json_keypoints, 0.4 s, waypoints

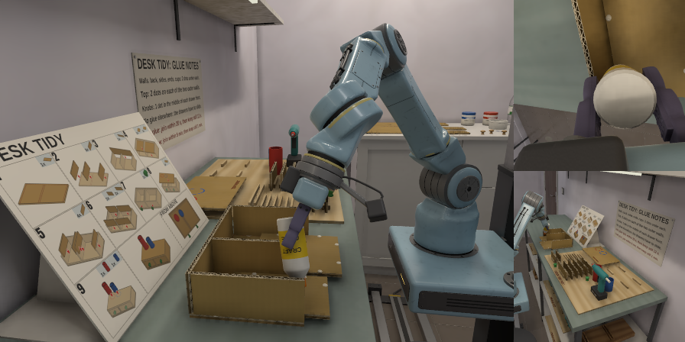R 426 506 976, 38 35 -85, 3 -93 -37, 37. Base. Camera 381 976 1205, 18 -95 -26, -98 -18 -3
{"arm": {"points": [380.3, 463.3, 1078.8, 425.1, 532.2, 986.8, 426.6, 479.3, 965.6]}, "base": [0.0, 0.0, 0.000]}

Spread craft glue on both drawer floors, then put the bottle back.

{"arm": {"points": [379.3, 465.9, 1076.0, 424.2, 529.8, 981.9, 425.5, 486.1, 964.6]}, "base": [0.0, 0.1, -0.001]}
